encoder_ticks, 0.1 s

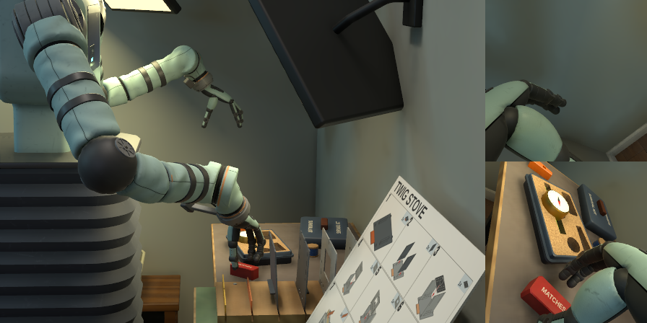R joints 23 46 -56 102 52 -46 17, 376 -139 33, 0 0 -100, 64 77 0, 44, tips 13 11 105, 18 67 105, 3 68 106. L joints -7 41 33 100 78 -90 13, 352 557 188, 0 0 -100, -100 -8 0, 81, tips 13 10 103, 18 -89 104, 3 -89 105. Torso joints 357. Camera 286 -1657 568, 6 98 -21, 100 -5 1
2312,2569,1412,3211,2644,1522,2245,44,13,11,105,18,67,105,3,68,106,1972,2515,2424,3191,2937,1018,2190,81,13,10,103,18,-89,104,3,-89,105,357

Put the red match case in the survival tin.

2310,2562,1407,3193,2640,1536,2234,36,13,15,105,18,64,105,3,64,106,1972,2515,2424,3191,2937,1018,2190,81,13,10,103,18,-89,104,3,-89,105,357
